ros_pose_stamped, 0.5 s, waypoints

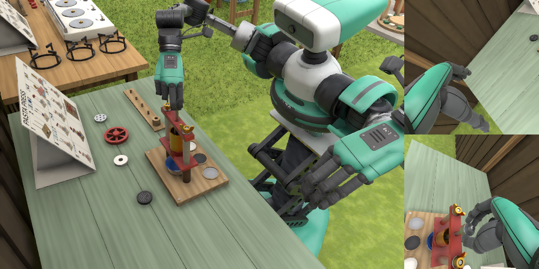R 510 -91 1063, 0 -1 -100, 47 88 -1, 24, tips 16 27 124, 24 66 126, 6 66 126, -10 40 66, -21 39 59. L 458 397 1186, 0 0 -100, -95 30 0, 96, tips 15 12 123, 21 -106 124, 4 -106 125, -13 -107 122, -28 -104 102. Base. Camera 836 561 1592, -40 -63 -67, -86 51 3
right_pose: {position: {x: 0.5100, y: -0.0907, z: 1.0625}, orientation: {x: 0.244, y: 0.970, z: -0.005, w: 0.000}}
right_gripper: {position: 0.0244}
right_thumb: {thumb_x: 0.0157, thumb_y: 0.0265, thumb_z: 0.1243}
right_index: {index_x: 0.0238, index_y: 0.0657, index_z: 0.1255}
right_middle: {middle_x: 0.0064, middle_y: 0.0660, middle_z: 0.1256}
right_ring: {ring_x: -0.0098, ring_y: 0.0400, ring_z: 0.0657}
right_little: {little_x: -0.0211, little_y: 0.0392, little_z: 0.0593}
left_pose: {position: {x: 0.4585, y: 0.3974, z: 1.1857}, orientation: {x: 0.591, y: -0.807, z: 0.001, w: 0.001}}
left_gripper: {position: 0.0960}
left_thumb: {thumb_x: 0.0151, thumb_y: 0.0120, thumb_z: 0.1231}
left_index: {index_x: 0.0211, index_y: -0.1057, index_z: 0.1242}
left_middle: {middle_x: 0.0040, middle_y: -0.1062, middle_z: 0.1253}
left_ring: {ring_x: -0.0125, ring_y: -0.1069, ring_z: 0.1215}
left_little: {little_x: -0.0281, little_y: -0.1044, little_z: 0.1022}
base: {forward: 0.0000, left: 0.0000, turn_left: 0.000}

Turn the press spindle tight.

right_pose: {position: {x: 0.5103, y: -0.0899, z: 1.0615}, orientation: {x: -0.035, y: 0.999, z: -0.003, w: 0.000}}
right_gripper: {position: 0.0056}
right_thumb: {thumb_x: 0.0177, thumb_y: 0.0533, thumb_z: 0.1153}
right_index: {index_x: 0.0216, index_y: 0.0520, index_z: 0.1219}
right_middle: {middle_x: 0.0058, middle_y: 0.0522, middle_z: 0.1204}
right_ring: {ring_x: -0.0098, ring_y: 0.0405, ring_z: 0.0632}
right_little: {little_x: -0.0211, little_y: 0.0392, little_z: 0.0573}
left_pose: {position: {x: 0.4586, y: 0.3977, z: 1.1853}, orientation: {x: 0.591, y: -0.807, z: -0.002, w: -0.002}}
base: {forward: 0.0003, left: 0.0004, turn_left: 0.001}
